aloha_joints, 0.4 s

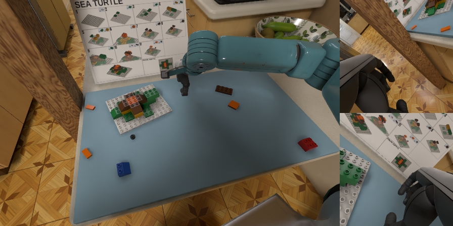R joints 88 52 -79 115 44 -83 78, 569 -238 74, -2 1 -100, 97 -25 -2, 26, tips 16 19 106, 16 76 108, 7 43 71. L joints 98 101 -83 129 90 -53 3, 431 381 135, 0 0 -100, -91 42 0, 26, tips 16 -18 106, 16 -76 108, 6 -44 74. Torso joints 172. Base. Head -24 52. Camera 198 -30 471, 56 -25 -79, -41 -91 0
[1.715, 1.768, -1.442, 2.244, 1.569, -0.920, 0.054, 0.27, 0.016, -0.018, 0.106, 0.016, -0.076, 0.108, 0.006, -0.044, 0.074, 1.537, 0.909, -1.386, 2.014, 0.773, -1.457, 1.365, 0.27, 0.016, 0.019, 0.106, 0.016, 0.076, 0.108, 0.007, 0.043, 0.071, 0.172, 0.000, 0.000, 0.000, -0.419, 0.909]

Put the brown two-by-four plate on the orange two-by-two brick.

[1.714, 1.768, -1.443, 2.244, 1.567, -0.919, 0.054, 0.28, 0.016, -0.018, 0.106, 0.016, -0.076, 0.108, 0.006, -0.043, 0.074, 1.484, 1.115, -1.368, 2.067, 0.747, -1.537, 1.573, 0.27, 0.017, 0.018, 0.106, 0.016, 0.076, 0.108, 0.006, 0.043, 0.073, 0.172, 0.000, 0.000, 0.000, -0.419, 0.909]
